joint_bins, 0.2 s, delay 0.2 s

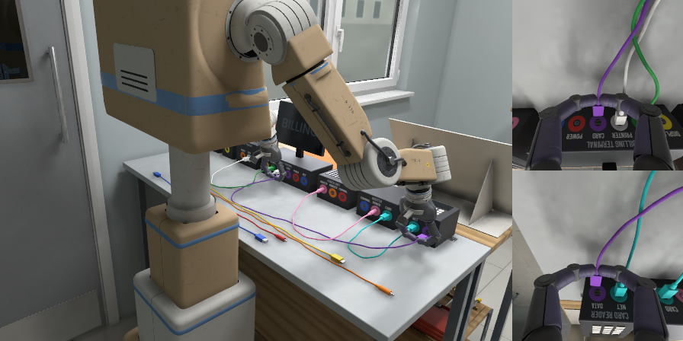R joints 22 25 -6 66 -54 -58 -38, 451 -387 833, 26 -1 -96, -1 100 -1, 1, tips 0 -10 130, 0 8 131. L joints 26 7 -32 69 -37 -72 -23, 448 156 833, 26 1 -97, -2 100 0, 1, tips 0 10 130, 0 -8 131. Torso joints 645. Base. Camera -466 -789 1373, 61 70 -36, 76 -65 2

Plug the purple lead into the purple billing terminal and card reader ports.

126 129 124 132 133 129 126 0 128 128 128 128 128 128 129 130 119 129 137 129 131 0 128 128 128 128 128 128 128 128 128 128
